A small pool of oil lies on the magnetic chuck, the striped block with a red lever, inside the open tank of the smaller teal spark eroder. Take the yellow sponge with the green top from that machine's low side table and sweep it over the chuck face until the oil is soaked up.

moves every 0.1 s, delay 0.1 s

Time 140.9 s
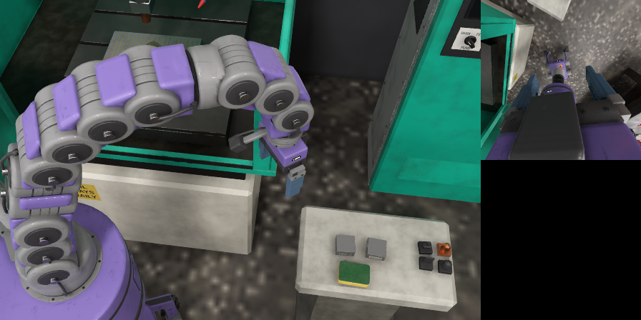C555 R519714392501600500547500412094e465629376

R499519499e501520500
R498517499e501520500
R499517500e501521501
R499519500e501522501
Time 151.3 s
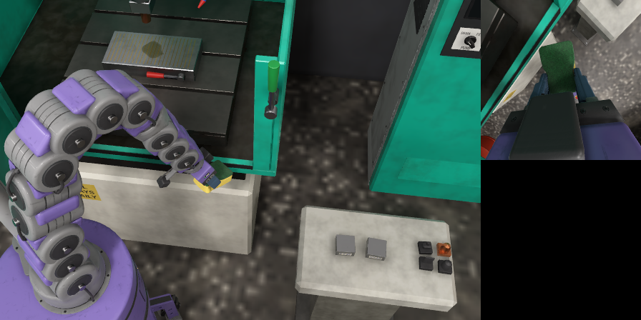C555 R477789438526594524568500426050e444673408

R500498498
R501497498
hold
R501498499
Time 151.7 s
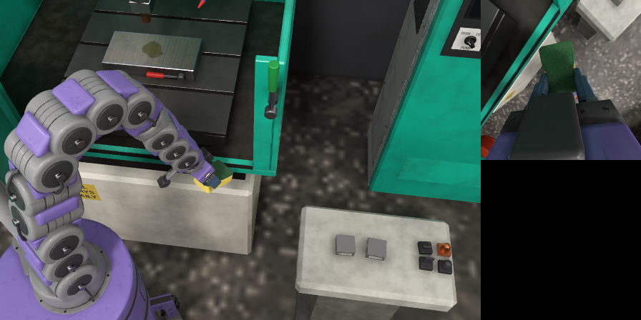C555 R477788438526594524568500426050e445673408

hold
hold
R491489511501497499500
R482479524503494499500
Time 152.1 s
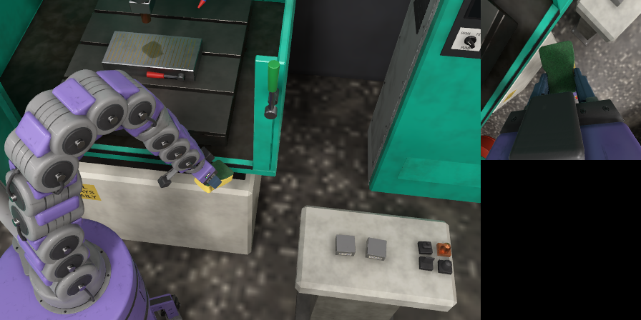C555 R477788438526594524568500427050e445673408

R477473532503492498500
R476473534503491498500
R475474535503490499500
R475474534504490499500
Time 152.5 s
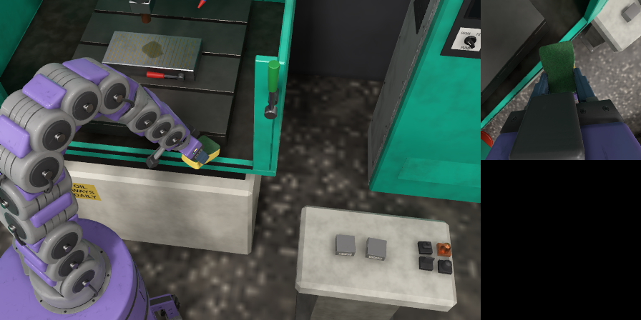C555 R467777453525592531577500436050e433667411

R476473535504490499500
R477473536504490499500
R478474538504490499500
R479476539504490498500
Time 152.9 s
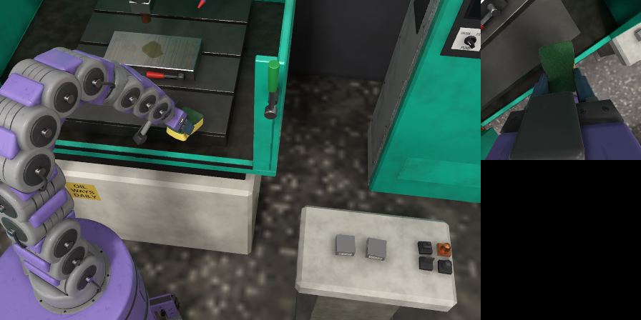C555 R457766469522589539585502448050e423662413

R479477540504489498500
R480477542505489499500
R483480543505489499500
R486483545505488498500
